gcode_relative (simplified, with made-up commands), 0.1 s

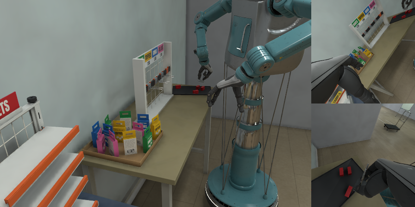R 183 -357 126, 35 -33 -88, -94 -11 -33, 10, tips 16 30 124, 15 65 125, 7 45 63. L 359 441 286, 0 0 -100, -71 70 0, 96, tips 15 12 123, 21 -106 124, 4 -106 125. Base. Camera 751 1290 703, -13 -91 -40, -99 16 -4

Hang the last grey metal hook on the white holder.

T1 G91 G1 X7.9 Y4.3 Z3.5 A2.0 B-2.3 C-3.1 S0.0
